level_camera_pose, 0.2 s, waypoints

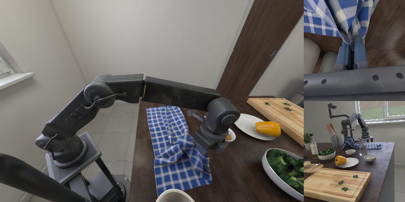R 188 365 197, 1 100 0, 86 0 51, 6. Camera 492, 0 59 81, 100 0 0
R547591299501600500586500551006

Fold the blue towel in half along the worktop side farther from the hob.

R551598300501600500574500567008
